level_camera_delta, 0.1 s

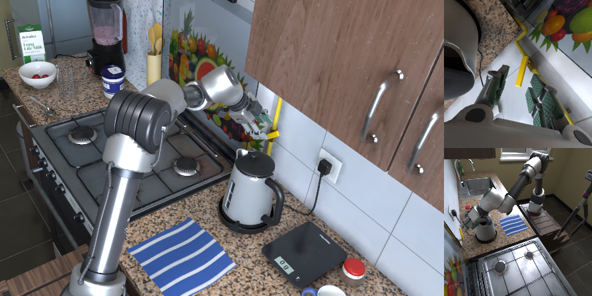R 209 816 1144, 59 76 29, 25 -51 82, 45. Camera 1088, 7 62 78, 99 -11 0

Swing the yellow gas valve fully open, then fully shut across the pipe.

R506503504500500500488
